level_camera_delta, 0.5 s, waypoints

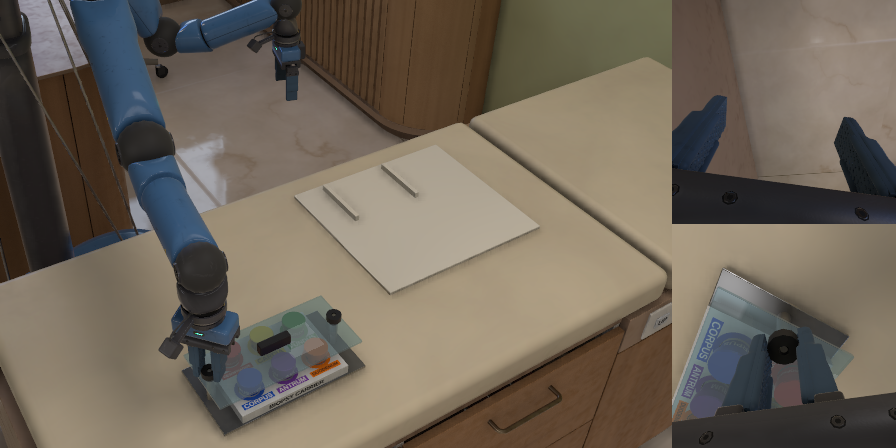R -166 1064 916, 0 100 0, -96 0 29, 25. L -86 1109 1906, 0 100 0, -30 0 95, 94. Base. Camera 1925, 2 63 77, 100 -4 0

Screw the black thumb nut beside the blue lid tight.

R500501500500630500490 L500500500 B500500500
